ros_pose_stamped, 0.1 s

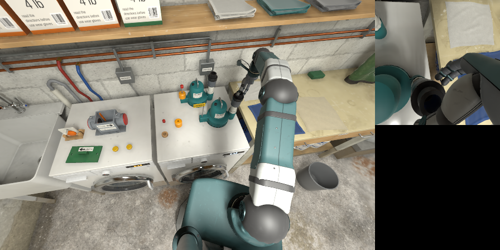R 697 48 227, -55 26 -80, 72 -35 -61, 78, tips 15 0 124, 21 93 125, 4 93 125. Base. Head 15 58. Camera 7 191 879, 51 14 -85, 26 -97 0
pose: {position: {x: 0.6967, y: 0.0477, z: 0.2268}, orientation: {x: -0.803, y: -0.503, z: 0.171, w: 0.270}}
gripper: {position: 0.0777}
thumb: {thumb_x: 0.0154, thumb_y: 0.0002, thumb_z: 0.1244}
index: {index_x: 0.0215, index_y: 0.0927, index_z: 0.1254}
middle: {middle_x: 0.0037, middle_y: 0.0931, middle_z: 0.1252}
base: {forward: 0.0000, left: 0.0000, turn_left: 0.000}
head: {pan: 0.262, tilt: 1.012}

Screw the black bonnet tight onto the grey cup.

pose: {position: {x: 0.6974, y: 0.0527, z: 0.2266}, orientation: {x: -0.655, y: -0.686, z: 0.228, w: 0.219}}
thumb: {thumb_x: 0.0155, thumb_y: 0.0004, thumb_z: 0.1244}
index: {index_x: 0.0214, index_y: 0.0927, index_z: 0.1254}
middle: {middle_x: 0.0037, middle_y: 0.0934, middle_z: 0.1252}
head: {pan: 0.260, tilt: 1.010}
